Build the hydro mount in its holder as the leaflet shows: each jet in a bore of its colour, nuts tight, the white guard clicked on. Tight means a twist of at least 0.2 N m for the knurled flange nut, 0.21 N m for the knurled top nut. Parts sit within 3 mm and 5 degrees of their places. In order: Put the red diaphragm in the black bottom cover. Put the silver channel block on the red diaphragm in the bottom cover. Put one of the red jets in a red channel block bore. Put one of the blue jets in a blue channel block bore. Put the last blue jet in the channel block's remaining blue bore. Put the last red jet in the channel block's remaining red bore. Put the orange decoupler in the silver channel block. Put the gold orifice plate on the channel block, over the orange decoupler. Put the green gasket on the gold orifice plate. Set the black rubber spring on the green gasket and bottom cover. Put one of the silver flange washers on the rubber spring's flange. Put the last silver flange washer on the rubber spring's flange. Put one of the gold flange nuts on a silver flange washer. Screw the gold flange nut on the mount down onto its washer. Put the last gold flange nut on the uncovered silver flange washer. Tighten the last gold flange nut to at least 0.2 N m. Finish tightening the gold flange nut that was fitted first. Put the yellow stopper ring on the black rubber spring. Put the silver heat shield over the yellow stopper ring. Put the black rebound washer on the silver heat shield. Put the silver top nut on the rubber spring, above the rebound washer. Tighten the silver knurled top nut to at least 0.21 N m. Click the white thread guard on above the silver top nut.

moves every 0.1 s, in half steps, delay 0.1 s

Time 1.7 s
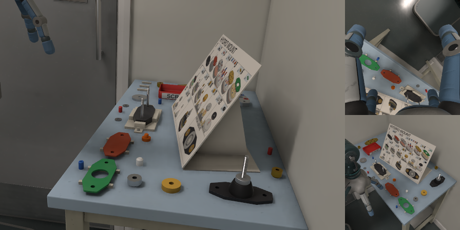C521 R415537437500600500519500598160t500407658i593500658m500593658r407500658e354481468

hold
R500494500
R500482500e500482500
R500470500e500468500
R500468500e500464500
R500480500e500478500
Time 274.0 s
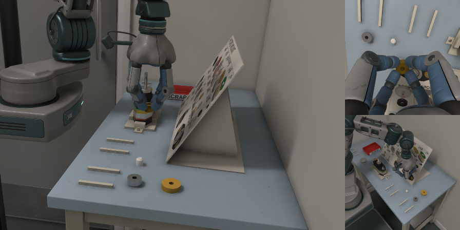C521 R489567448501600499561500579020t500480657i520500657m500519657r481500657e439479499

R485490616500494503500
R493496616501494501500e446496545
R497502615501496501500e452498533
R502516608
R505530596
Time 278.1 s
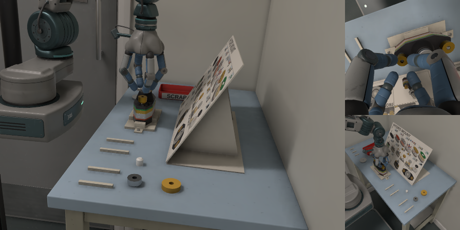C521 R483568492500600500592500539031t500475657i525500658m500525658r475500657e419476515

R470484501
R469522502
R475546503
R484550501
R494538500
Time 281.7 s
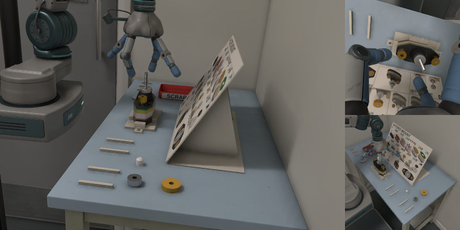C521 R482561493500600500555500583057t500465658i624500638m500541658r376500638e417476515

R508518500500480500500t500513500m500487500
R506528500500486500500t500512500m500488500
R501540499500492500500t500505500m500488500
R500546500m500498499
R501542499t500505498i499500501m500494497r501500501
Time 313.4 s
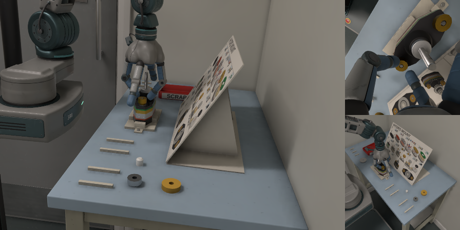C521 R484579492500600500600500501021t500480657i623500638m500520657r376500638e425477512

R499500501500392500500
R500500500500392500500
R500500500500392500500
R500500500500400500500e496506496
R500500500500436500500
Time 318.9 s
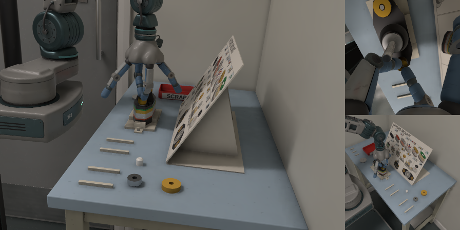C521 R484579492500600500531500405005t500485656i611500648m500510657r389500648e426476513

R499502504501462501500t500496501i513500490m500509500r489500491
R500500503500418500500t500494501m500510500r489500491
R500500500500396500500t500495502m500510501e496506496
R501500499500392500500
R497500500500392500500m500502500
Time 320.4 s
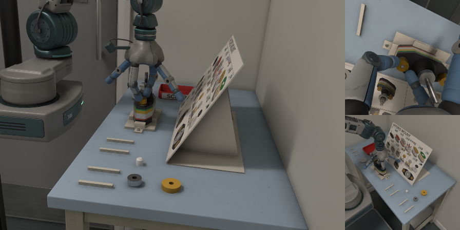C521 R483579492500600500546500589021t500480658i624500638m500520657r376500638e425477512

hold
hold
R500482500
R500460500
R497436500
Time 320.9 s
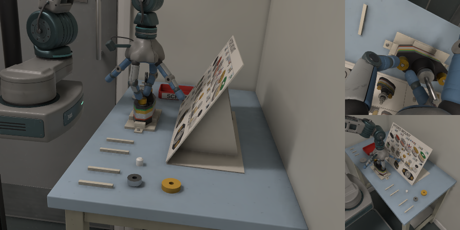C521 R484576492500600500546500589021t500480658i624500638m500520657r376500638e423477513

R494424500
R479430501
R462450504
R446484505e443500508
R442514506
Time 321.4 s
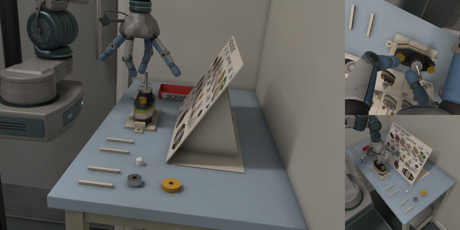C521 R476562493500600500546500589021t500480658i624500638m500520657r376500638e411476516

R448548504
R462568504500500500500
R472566503
R479548501
R490526501
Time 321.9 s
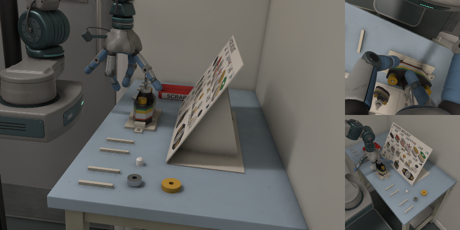C521 R466576494500600500546500589021t500480658i624500638m500520657r376500638e407476516

R497510500
hold
hold
hold
Rt500497501i499500501m500503502r501500501
Rt500479506i492500507m500521506r508500507
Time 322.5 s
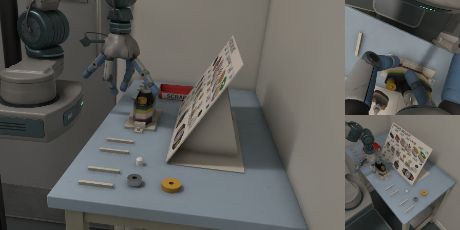C521 R466577494500600500546500589022t500480658i624500638m500520658r376500638e408476516

Rt500454506i481500514m500547507r519500514
Rt500440500i474500517m500563500r526500517
Rt500448494i477500513m500555494r523500513
hold
Rr507500503
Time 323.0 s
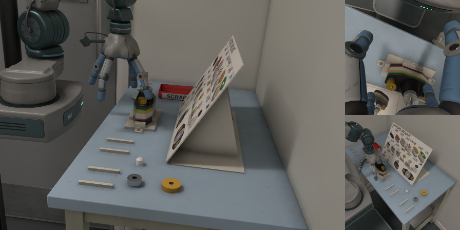C521 R466577494500600500546500589159t500410659i596500657m500588659r404500656e408476516

hold
hold
R503494500
R506488500t500506499i493500500m500494500r507500500
R507480499500502500500t500512499i487500500m500488500r513500500
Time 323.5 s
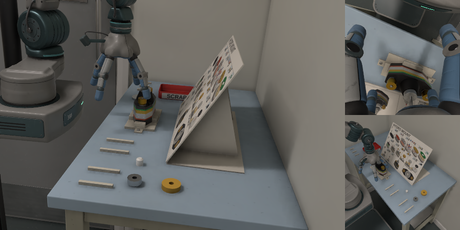C521 R467576494500600500546500589160t500408658i593500658m500592658r408500657e407476516

R507476499m500488500r512500500
R508472500500502500500t500511500i489500500m500489500r511500500
R510468499500502500500t500513500i489500500m500489500r511500500
R511462497t500513500i488500500m500489500r511500500
R514456497500502500500t500512500i489500500m500489500r511500500
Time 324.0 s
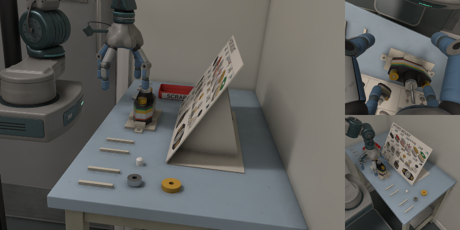C521 R469569494500600500547500588130t500427657i576500658m500575658r424500658e406476517

R516460499500504500500t500512500i489500500m500489500r511500500
R518466499501504501500t500512500i489500500m500489500r511500500
R523474497501504501500t500512500i489500500m500489500r511500500
R527482496500506500500t500512500i489500500m500489500r512500500
R533492496500508500500t500512500i488500500m500489500r512500500
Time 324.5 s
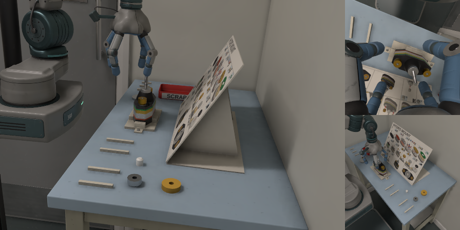C521 R474559493500600500550500586095t500446657i560500658m500559658r440500658e408476517

R538500496500508500500t500512500i488500500m500488500r512500500
R538506496500506500500t500512500i488500500m500488500r512500500
R533510496501506499500t500512500i488500500m500487500r512500500
R523520497501504499500t500512500i487500500m500487500r513500500
R511530497t500512500i487500500m500487500r513500500
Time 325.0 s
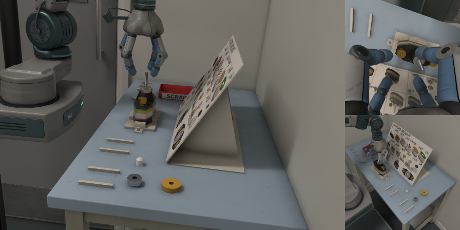C521 R483561493500600500556500583054t500466658i540500658m500540658r460500658e418476515

R504538499t500505500i487500500m500487500r513500500
R501542499499502499500t500505500i488500500m500488500r512500500
R500544500t500504499i495500498m500495498r505500498
R501540501t500503500i495500500m500496500r504500500
R500534500t500503499i494500498m500494498r506500498
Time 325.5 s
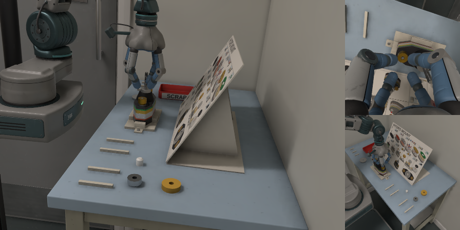C521 R483571492500600500557500582032t500475657i527500657m500526657r474500657e421476514

R500530500t500500501i498500500m500498500r502500500
R500524500t500499500
R500518500
R500510500i501500501r499500501
hold
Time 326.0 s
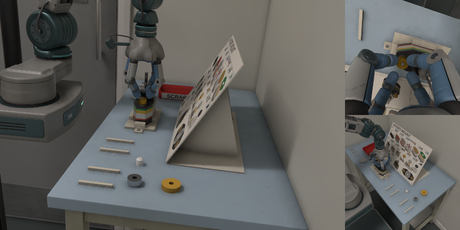C521 R484578492500600500557500582030t500475657i524500657m500524657r476500657e424477513

hold
hold
R499508499
R499518499
R500520500
R500516500
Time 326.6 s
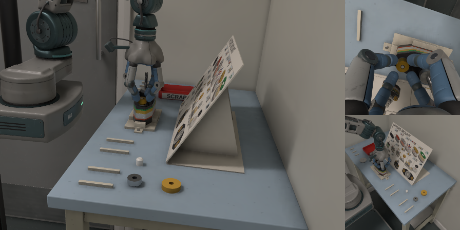C521 R483581492500600500557500582030t500475657i525500658m500524657r475500658e425477512

R500508500
hold
hold
Rt500504501i494500500m500496501r506500500
hold
Rt500505500i494500500m500495500r506500500
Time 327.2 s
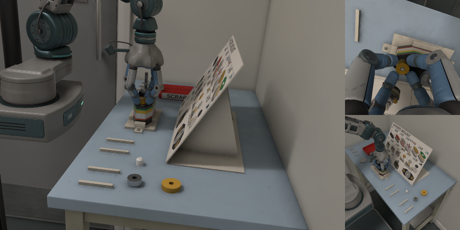C521 R483582492500600500557500582025t500478658i521500658m500522658r479500658e426477512

Rt500506500i499500500m500494500r501500500
Rt500502499i497500499m500497499r503500499
Rt500510495i483500492m500484492r517500492
Rt500519489i470500482m500472482r530500482
Rt500525485i463500474m500464475r537500474
R500500500500512500500i464500475r536500475
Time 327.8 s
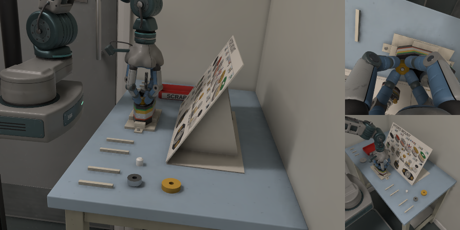C521 R483582492500600500557500582019t500481657i519500658m500519657r481500658e426477512

R500500500500534500500t500523486
R500498500500552500500
R500498500500558500500
R500498500500558500500
R500498500500558500500
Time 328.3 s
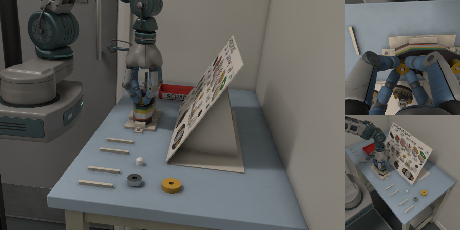C521 R483582492500600500585500553018t500481657i519500657m500519657r481500657e426477512

R500498500500546500500
R500498500500524500500
hold
hold
Rt500517491i472500483m500473483r528500483
Rt500506497i490500495m500490495r510500495
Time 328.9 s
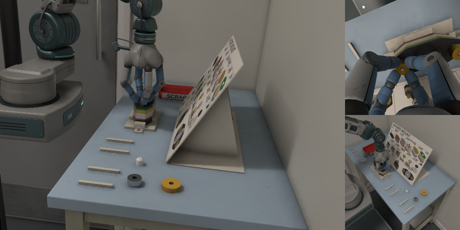C521 R483582492500600500594500535018t500482657i519500657m500519657r481500657e426477512

Rt500499500i501500500m500501500r499500500
Rt500497500i503500500m500503500r497500500
Rt500495500i505500500m500505500r495500500
R500500500500502500500t500494500i507500500m500505500r494500500
Ri507500500r495500500
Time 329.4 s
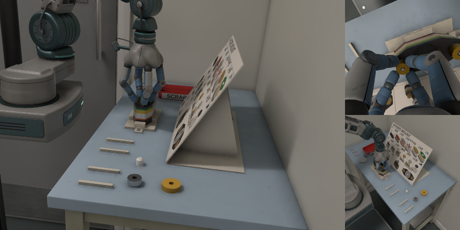C521 R483582492500600500594500534029t500476657i522500657m500524658r476500658e426477512

R501500501t500498500i507500500m500502500r498500500
Ri507500500
Ri507500501
Ri507500502
hold
Ri507500503
Ri507500503
R501500504500482500500i507500503
R501502504500448500500i507500503e496506496
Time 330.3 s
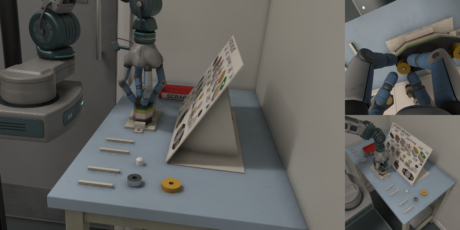C521 R483582492500600500594500535033t500474657i526500657m500526658r474500658e426477512

R500502503500422500500
R497500500500414500500i501500501
R501500499500434500500i496500499
R500500500500466500500
R499500499i496500499
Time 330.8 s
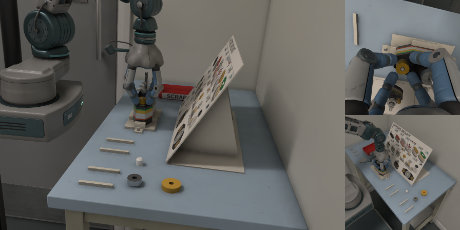C521 R484582492500600500560500580033t500474657i530500659m500526658r474500658e426478512

hold
R499500501t500504501i493500500m500494500r506500500
Ri493500500
Rt500505500i493500499r506500500
Rt500506499i493500499m500494499r506500499
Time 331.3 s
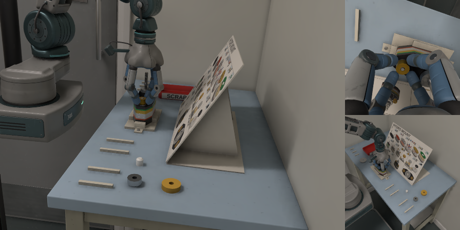C521 R483582492500600500556499583026t500477658i522500658m500522658r478500658e426478512

Rt500506499i498500499m500499499r501500499
Rt500505498i491500496m500492496r509500496
Rt500513493i478500488m500478488r523500488
Rt500521487i466500478m500466478r534500478
R500500500500512500500t500523486i464500475m500464476r537500475
R501498501500534500500
R501498501500552500500r536500476
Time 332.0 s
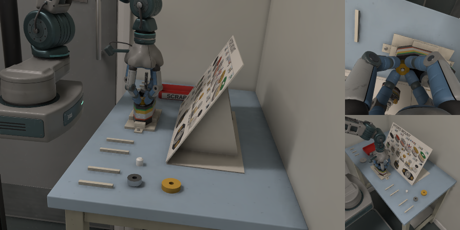C521 R483582492500600500561500579019t500482656i519500657m500520657r481500657e426478512

R501498499500558500500
R501498499500558500500t500521487
R500498500500558500500
R500498500500546500500
R500498500500524500500
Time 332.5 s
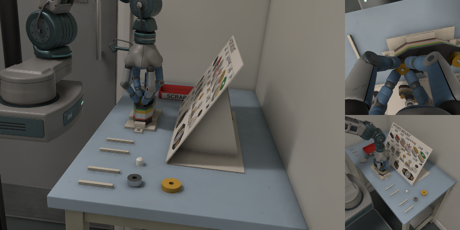C521 R483582492500600500592500540017t500482656i518500657m500518657r482500657e426477512

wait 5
R501496499
hold
hold
Rt500511495i481500490m500481490r519500490
Rt500501500i499500500m500501500r499500500
Rt500498500i502500500m500502500r498500500
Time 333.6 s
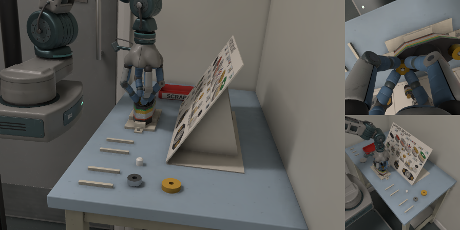C521 R483582492500600500594500535019t500481656i519500657m500519657r481500657e426477512

Rt500496500i504500500m500504500r496500500
Rt500496499i503500499m500503499r497500499
hold
Rt500499500i502500500r498500500
R500500503t500501500i502500500
Rt500501500i503500500
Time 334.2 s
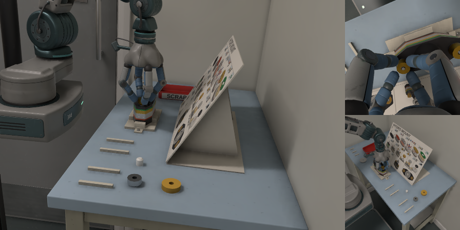C521 R483582492501600500594499534027t500477656i522500657m500524657r477500657e426477512

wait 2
R500500503500466500500
R500500503500432500500i503500501
R499500501499416501500t500499500m500501500r498500500
R500500500499420501500t500498501m500502501
R500500500501448501500
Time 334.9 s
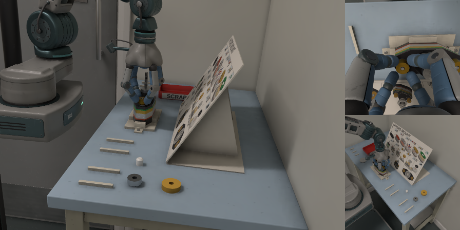C521 R484581492500600500568500573028t500477656i525500657m500524657r476500657e426477512

Rt500498501
R499500499500498500500
Rt500504500i496500500m500495500r504500500
hold
Rt500504500m500495500r504500500
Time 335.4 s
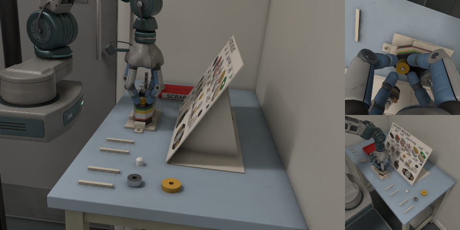C521 R483581492500600500556500583030t500476657i525500657m500525657r475500657e426477512

Rt500504500i496500500m500495500r504500500
R500500500500504500500t500504500i496500500m500499500r504500500
R500500500500522500500t500499500i499500500r504500500
R500502500500544500500t500504498i493500497m500491496r507500497
R500502500500556500500t500514493i479500489m500476488r520500489
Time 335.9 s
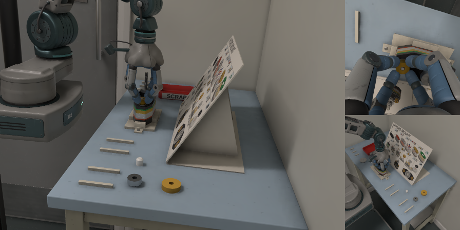C521 R483581492500600500565500576023t500479658i521500658m500521658r480500658e426477512

R500500500500558500500t500523487i467500479m500466478r532500479
R500500500500558500500t500524485i465500476m500465476r534500476
R500500500500554500500t500523486r533500478e497504497
R500498500500534500500i467500478r532500478
R500498500500514500500
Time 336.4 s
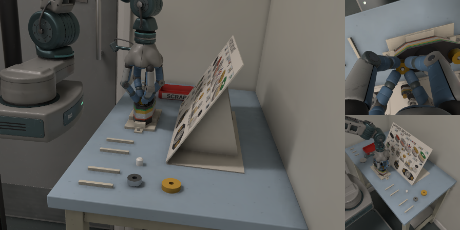C521 R483582492500600500593500537017t500482656i519500656m500518657r482500656e426477512

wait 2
Rt500516491i475500485m500473484r525500485
Rt500506498i491500496m500490496r509500496
Rt500499500i501500500m500501500r499500500
Rt500497500i503500500m500503500r497500500
Rt500496499i504500499m500504499r496500499
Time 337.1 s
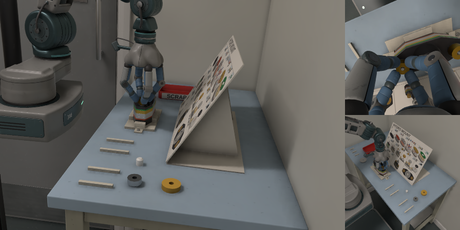C521 R483582492500600500594500534021t500480657i520500657m500520658r480500657e426477512

hold
Rt500499500i503500500r498500500
Ri503500501
Ri503500501
Ri504500501
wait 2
R501500501500466500500
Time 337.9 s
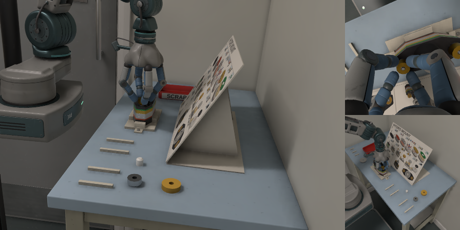C521 R483581492500600500594500534027t500478656i522500656m500523657r477500657e426477512

R501500501500430500500i504500502
R500500500500414500500t500499500i502500501m500501500r499500500
R500500500500420500500i500500501m500502500
R500500500500450500500t500498501i499500500m500502501
R500500500500480500500t500498501r498500501
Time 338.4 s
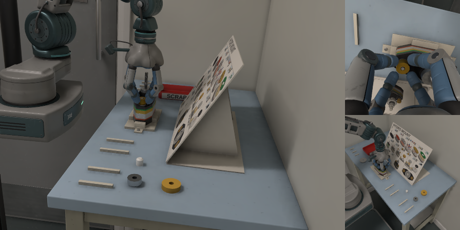C521 R484582492500600500559500581029t500477656i526500657m500525657r476500657e426477512

Rt500498501i501500500
Rt500503501i495500500m500496500r503500501
Rm500495500r504500500
Rt500505500m500495500r505500500
Rt500506500i495500500m500495500r505500500
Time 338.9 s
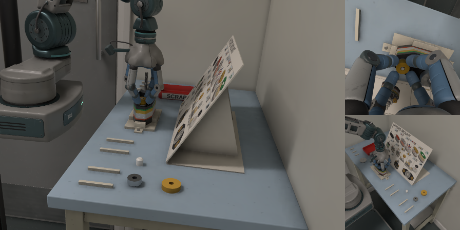C521 R484582492500600500556500583024t500479658i522500658m500521657r479500657e426477512

R500500500i499500500m500495500r505500500
Rt500500499m500499500r503500500
Rt500509495i485500493m500486493r514500493
Rt500518489i473500484m500474484r525500484
R500500500500504500500i473500484m500474484r526500484
R500500500500524500500t500518490i473500483m500473483r526500483
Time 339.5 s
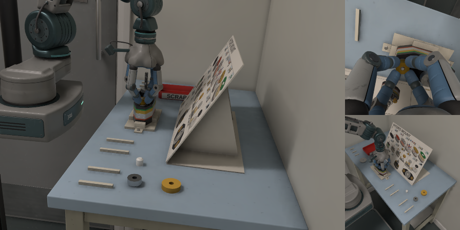C521 R484582492500600500556500583018t500481657i519500657m500519657r482500657e426477512

R500498500500546500500t500520489i470500481m500470481r529500481
R500498500500556500500t500522487i467500478m500467478r532500478
R500498500500556500500t500523486i465500476m500466476r534500476
R500498500500538500500
hold
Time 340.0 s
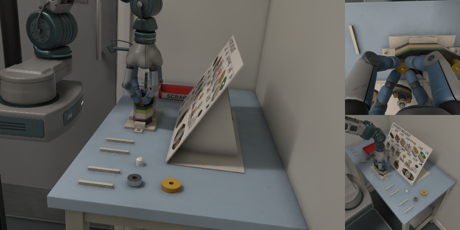C521 R483582492500600500583500556018t500482657i519500657m500519657r482500657e426477512

hold
hold
Rt500512494i481500490m500481490r518500490
Rt500499500i501500500m500501500r499500500
Rt500498500i502500500m500502500r498500500
Rt500496500i504500500m500504500r496500500
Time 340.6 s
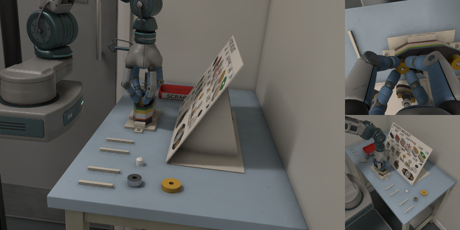C521 R483582492500600500584500554021t500480657i521500657m500520657r480500658e426477512

Rt500496499i504500499m500504499r496500499
hold
Rt500498500i502500500m500503500r497500500
Rt500499501
Rt500499501r498500501
hold
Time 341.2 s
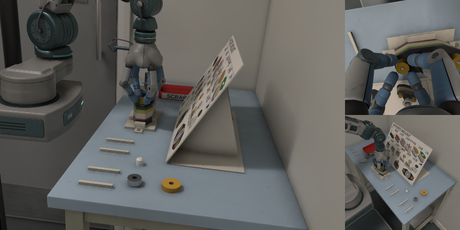C521 R484581492500600500585500553032t500475657i526500657m500525657r474500658e426477512

hold
hold
hold
R500502500
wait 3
R500500500500476500500
R500500500500454500500
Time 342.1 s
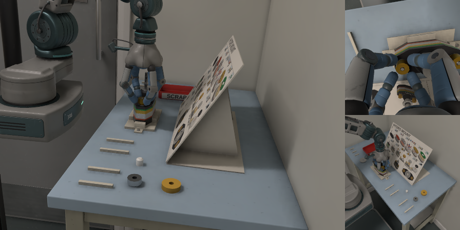C521 R483582492500600500584500554032t500475657i526500657m500525657r474500658e426477512

R500500500500444500500
R500500500500446500500
R500500500500466500500
R500500500500488500500
hold
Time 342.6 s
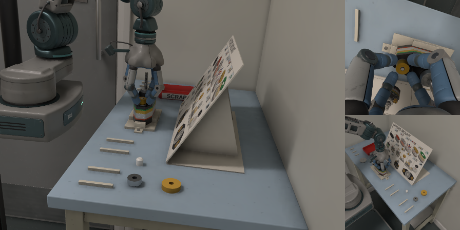C521 R484582492500600500556500583032t500475657i526500657m500525657r474500658e426477512

Rt500504500i496500500m500496500r506500499
R499500499r506500499
Rt500505500i496500500m500496500r505500500
Rt500505500i496500500m500496500r504500500
Rt500504500i496500500m500496500r504500500
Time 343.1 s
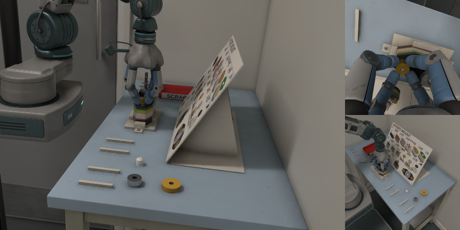C521 R483582492500600500557500582023t500480657i522500657m500521657r480500657e426477512

Rt500501500i499500500m500499500r501500500
Rt500508495i487500493m500487493r514500493
Rt500517490i474500484m500474484r526500484
R500500500500502500500t500523485i465500476m500465476r535500475
R500498500500522500500t500522487i467500478m500467478r534500477
R500498500500544500500
R500498500500556500500
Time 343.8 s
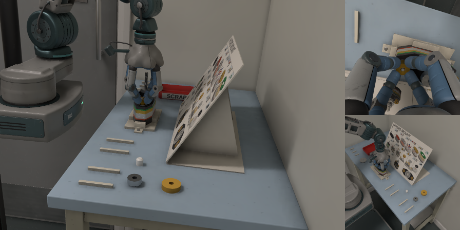C521 R483582492500600500565500576017t500482656i519500656m500519656r482500656e426477512

R500498500500558500500e496504499
R500498500500560500500
R500498500500556500500
R500498500500538500500
R500498500500518500500
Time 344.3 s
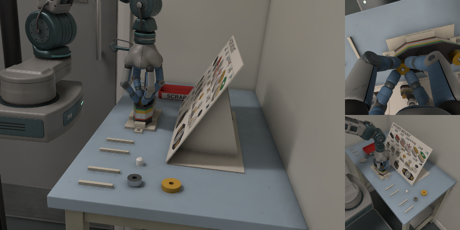C521 R483582492500600500592500538018t500482656i519500656m500519656r482500657e426477512

hold
hold
Rt500511494i482500490m500482490r518500490
Rt500501500i499500500m500501500r499500500
Rt500498500i502500500m500502500r498500500
